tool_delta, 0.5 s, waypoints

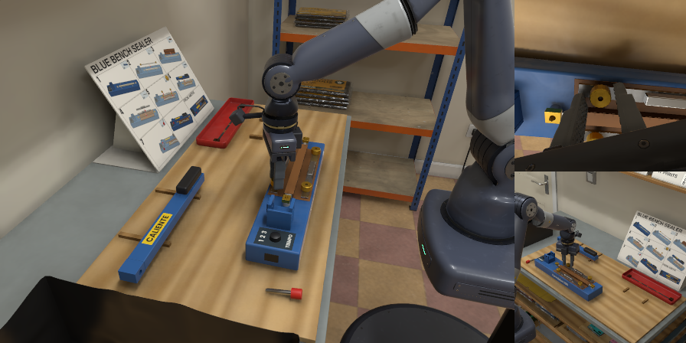R 51 461 690, 0 100 0, -15 0 99, 32. Base. Camera 1408, 1 54 84, 100 -2 0

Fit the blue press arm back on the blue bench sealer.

R505501480500500479501 B500500501
